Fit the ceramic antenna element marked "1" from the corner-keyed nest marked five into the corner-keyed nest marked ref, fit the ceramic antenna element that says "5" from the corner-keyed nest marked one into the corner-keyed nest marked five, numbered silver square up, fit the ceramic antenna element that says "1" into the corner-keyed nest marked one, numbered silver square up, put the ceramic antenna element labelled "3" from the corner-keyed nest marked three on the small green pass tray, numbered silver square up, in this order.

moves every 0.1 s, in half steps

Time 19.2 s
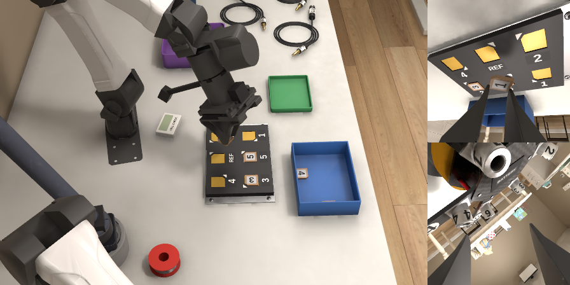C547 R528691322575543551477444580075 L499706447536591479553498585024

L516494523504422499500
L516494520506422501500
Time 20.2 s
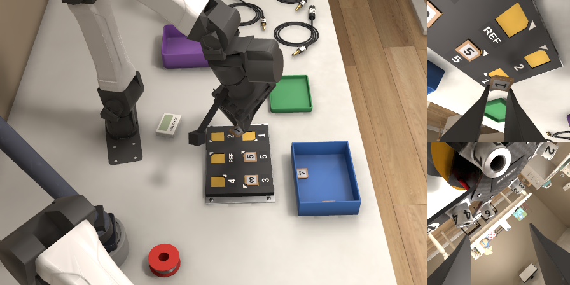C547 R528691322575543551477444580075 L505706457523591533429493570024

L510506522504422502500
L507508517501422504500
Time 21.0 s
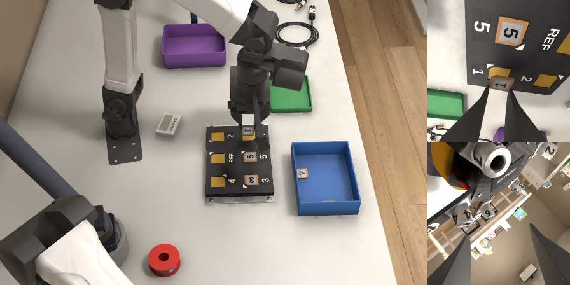C547 R528691322575543551477444580075 L508711461492592539400490502024

hold
hold
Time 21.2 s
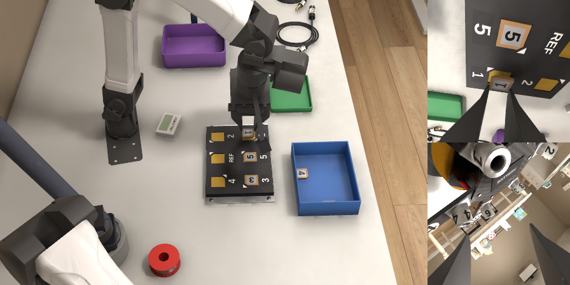C547 R528691322575543551478444580075 L507712461492591540401490502024

hold
L496514501498498504500
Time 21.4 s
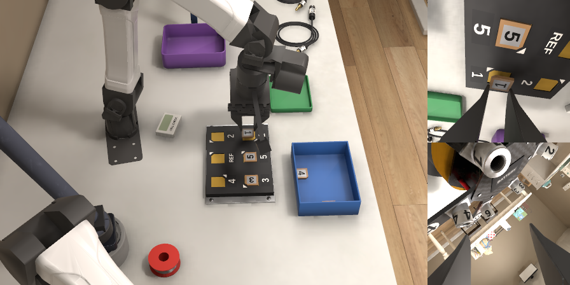C547 R528691322575543551478444580075 L507712461491591540401490502024

L496518501499500506500
L497520502
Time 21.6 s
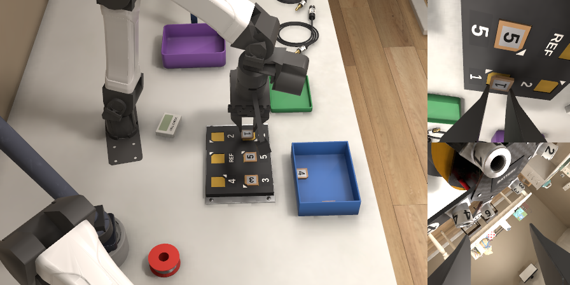C547 R528691322575543551478444580075 L507714461490591540401489502024

L498516501
L507512500498500501500
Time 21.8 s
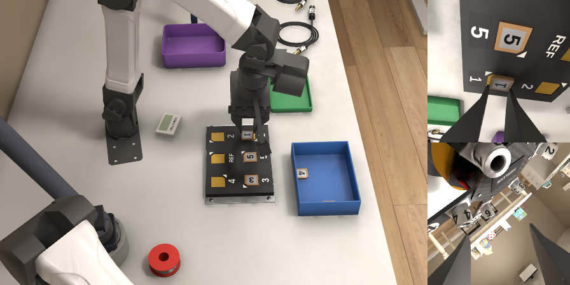C547 R528691322575543551478444580075 L507714462490591540401489502024

L519508499499500498500
L522506507
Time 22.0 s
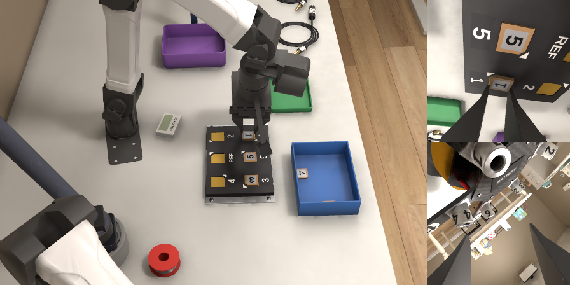C547 R528691322575543551477444580075 L508714462490591540401489502024

L522504514501500497500
L512502521502498496500
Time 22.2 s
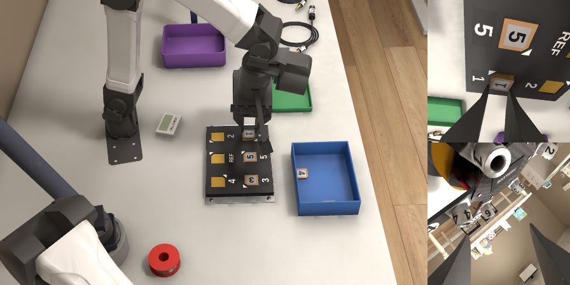C547 R528691322575543551478444580075 L508714462489591539401488502024

L505502525505498494500
L506504523510500490500
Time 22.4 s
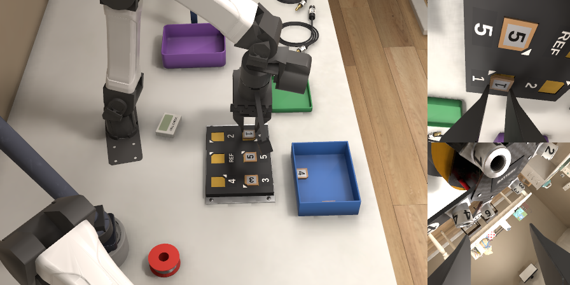C547 R528691322575543551477444580075 L508714463490592539401489503024

L507508517517500489500
L507508510521500485500
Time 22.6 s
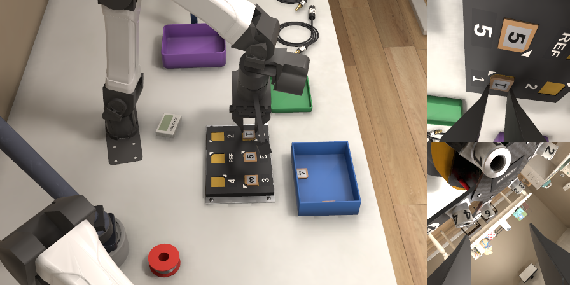C547 R528691322575543551477444580075 L508715462492591540401490503024

L505506507521500485500
L505506507515498487500
